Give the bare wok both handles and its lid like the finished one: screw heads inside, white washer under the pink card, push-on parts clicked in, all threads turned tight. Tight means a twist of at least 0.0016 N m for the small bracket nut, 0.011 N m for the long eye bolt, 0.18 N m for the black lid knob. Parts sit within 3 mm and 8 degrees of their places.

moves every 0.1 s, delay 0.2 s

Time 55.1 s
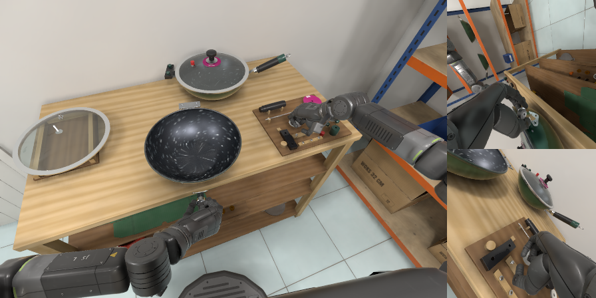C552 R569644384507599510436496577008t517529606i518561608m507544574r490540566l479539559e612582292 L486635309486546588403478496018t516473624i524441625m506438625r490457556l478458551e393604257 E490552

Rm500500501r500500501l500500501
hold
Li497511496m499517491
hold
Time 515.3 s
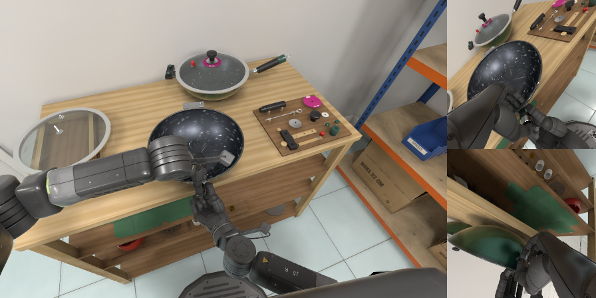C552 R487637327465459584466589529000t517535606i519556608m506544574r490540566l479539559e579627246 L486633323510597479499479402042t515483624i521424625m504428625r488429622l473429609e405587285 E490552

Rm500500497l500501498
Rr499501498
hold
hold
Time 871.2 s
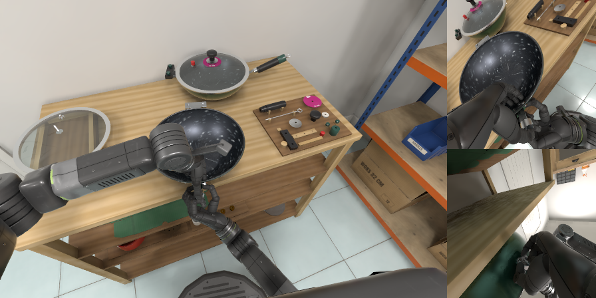C552 R483640328488439578401501486005t517532606i518562608m507543574r490540567l479539560e553630236 L485634323512593466500465406066t515494624i521412626m504413625r488412621l472409609e406587286 E490552

Ll499497499
L501500501
hold
hold
L501499500
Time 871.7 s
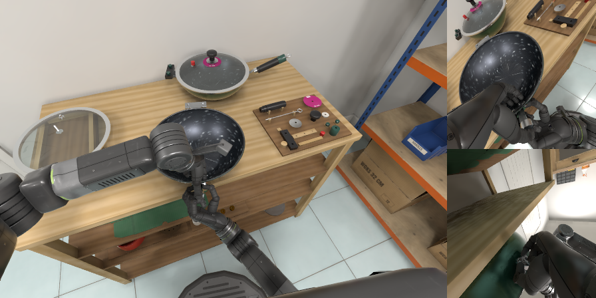C552 R483640328488439578401501486005t517532606i518562608m507543574r490540567l479539560e553630236 L485635323512593466500465406067t515494624i521412626m504413625r488412622l473413610e406587286 E490552

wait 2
L500494500
L500488499
L500476500
R501500499 L499467500
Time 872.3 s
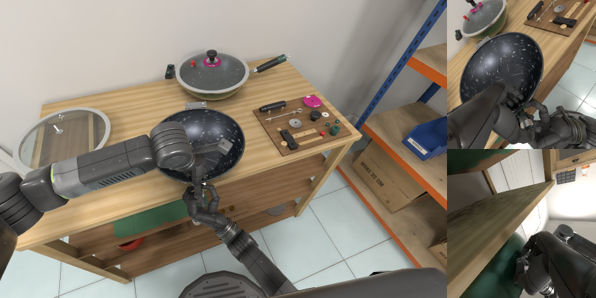C552 R483640328488439578401501486005t517532606i518562608m507543574r490540567l479539560e553630236 L485633323512593466500465406067t515494624i521412626m504413625r488412622l473413610e406586287 E490552

R501503495 L492462500500501500500
R503508489 L481464501500502500500e483478500
R507515480 L467473502500503501500
R514520474 L456483502501504501500
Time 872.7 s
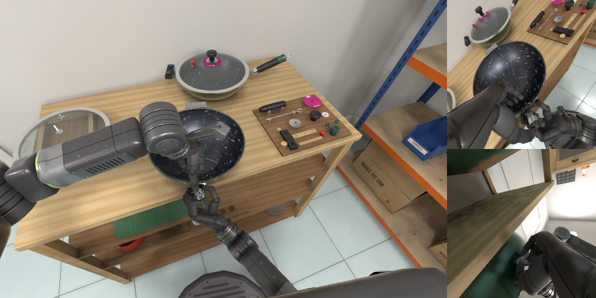C552 R483642326488439578401501486005t517532606i518562608m507543574r490540567l479539560e553630235 L482618323511593466498466406066t515494624i521412626m504413625r488412622l473413610e402579288 E490552

R531517479 L452489501501505501500
R547511488 L451490501501505501500
R555504494 L453489502502505502500
R557499497e539494493 L452490503502505503500
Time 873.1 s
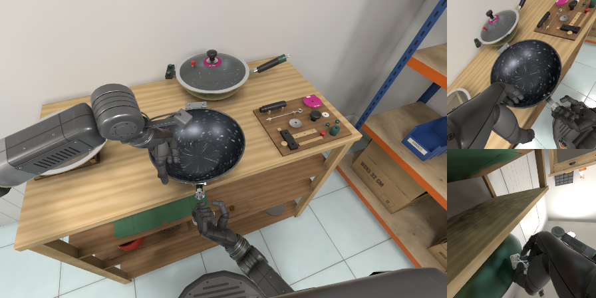C552 R493648318488439579401502486005t517532606i518562608m507543574r490540567l479539560e557629231 L465613324509594467494467406066t515494624i521412626m504413625r488412622l473413610e392574282 E490552

R555489499e543491493 L453489503503505503500
R552479501e542487490 L452490502503505503500
R550473502e539485488 L452489502503505503500
R549472502500501501500e536484488 L453490501503504504500
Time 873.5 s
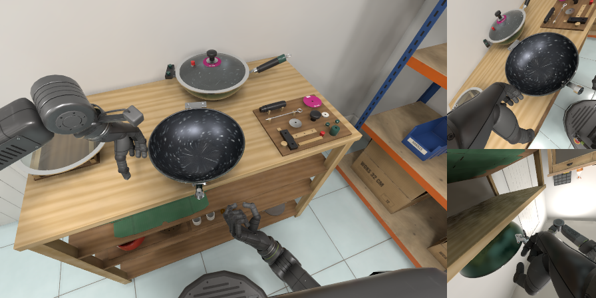C552 R515646317487439579401502485005t517532606i518562608m507543574r490540567l479539560e573627227 L444609325503595470488471405066t515494624i521412626m504413625r488412622l473413610e380569270 E490552

R546471503497501503500 L461491501503504504500
R538472504493501505500 L473493502502503503500
R519478506487502508500 L486497502
R500484507482503511500 L495499501
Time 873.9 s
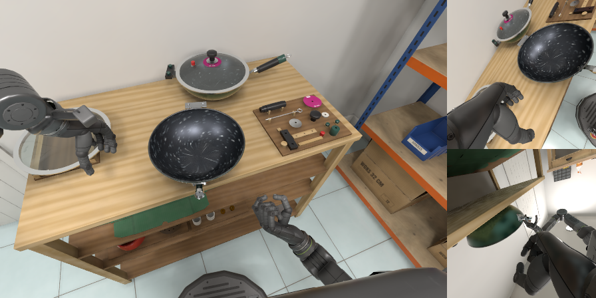C552 R537633318490443582401498486005t517532606i518562608m507543574r490540567l479539560e592618221 L425605326496597474483474405066t515494624i521412626m504413625r488412622l473413610e371564257 E490552

R490488507480503512500
R488489507480502512500
R489489507480502512500
R489488507479502512500
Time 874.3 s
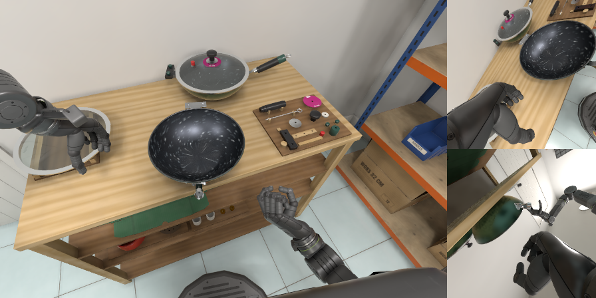C552 R536629321499463593402481492005t517532606i518562608m507543574r490540567l479539560e592616216 L423605326496597474483474405066t515494624i521412626m504413625r488412622l473413610e370564256 E490552

R490488507479502512500
R490488508480503512500
R491489508480503512500
R491489508479502512500
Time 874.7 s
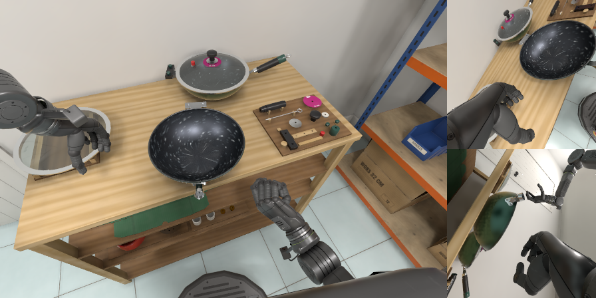C552 R532625324506493600407463504005t517532606i518562608m507543574r490540567l479539560e590615211 L424605326496597474483474405066t515494624i521412626m504413625r488412622l473413610e371564256 E490552

R492489508479502512500
R493490508480502512500
R494491508480502512500
R494492508479502511500
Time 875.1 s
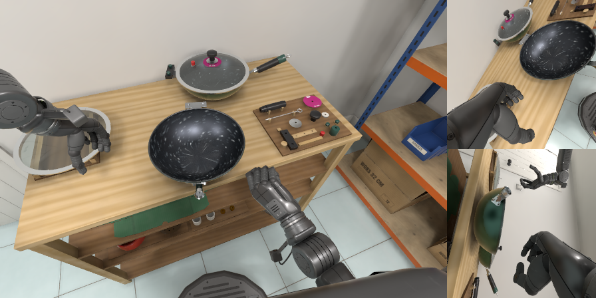C552 R528621328508528596416450522005t517532606i518562608m507543574r490540567l479539560e581617208 L424605326496597474483474405066t515494624i521412626m504413625r488412622l473413610e371564257 E490552

R494491508479502511500
R494491507479502512500
R495492507479502512500e473513520
R495493508479502512500e485513529
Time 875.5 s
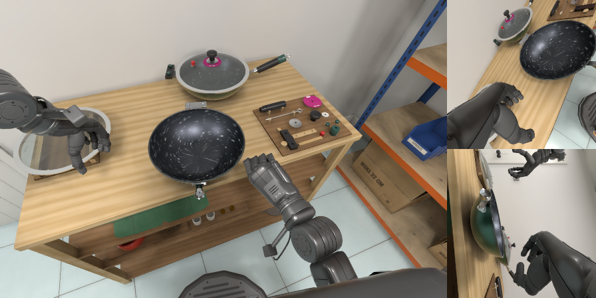C552 R525619330505552585425446538005t517532606i518562608m507543574r490540567l479539560e571621210 L424605326496597474483474405066t515494624i521412626m504413625r488412622l473413610e371564257 E490552

R496493509479503512500e495513537
R496492509479503512500e501512543
R496492508479502512500e507510547
R496493508479502512500e511506549
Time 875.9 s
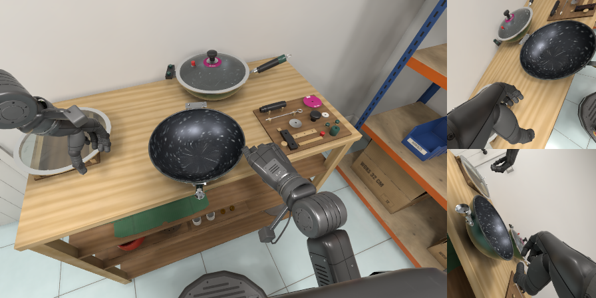C552 R522617332496575566436448556005t517532606i518562608m507543574r490540567l479539560e564627221 L424605326496597474483474405066t515494624i521412626m504413625r488412622l473413610e371564256 E490552

R496493508479502512500e514503550
R496493508480503511500e515499549
R493494508480504511500e513497547
R487495505481507511500e507495540
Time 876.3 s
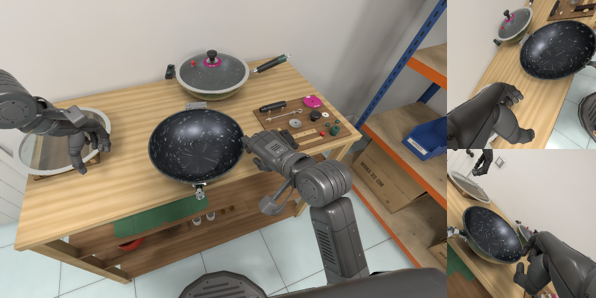C552 R520615335483590541446457572005t517532606i518562608m507543574r490540567l479539560e567629241 L424605326496597474483474405066t515494624i521412626m504413625r488412622l473413610e371564256 E490552

R474497498487513507500e494497527
R460499491495520501500e479500517
R452500486499523498500e469502515
R452500486501523497500e464500519
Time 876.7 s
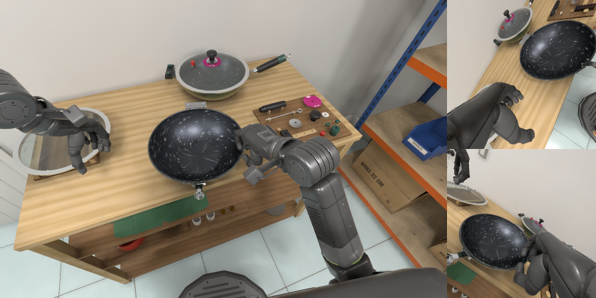C552 R511614335477594523463469587005t517532606i518562608m507543574r490540567l479539560e570628257 L424605326496597474483474405066t515494624i521412626m504413625r488412622l473413610e371564256 E490552

R453500486502524497500e454498517
R453500487502524496500e447494515
R452501486501524496500e445488522
R456500487501522497500e452483527
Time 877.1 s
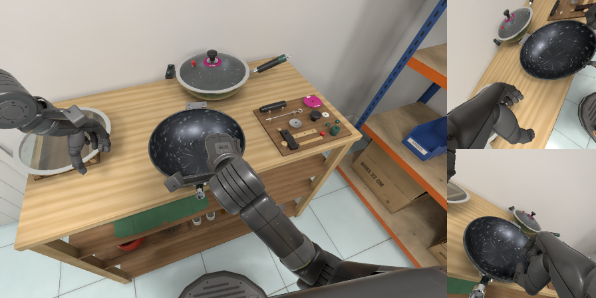C552 R491614329490595530493469595005t517532606i518562608m507543574r490540567l479539560e555628264 L424605326496597474483474405066t515494624i521412626m504413625r488412622l473413610e371564256 E490552

R472499491501514498500e468487519
R490499497501506499500
R501500499
hold
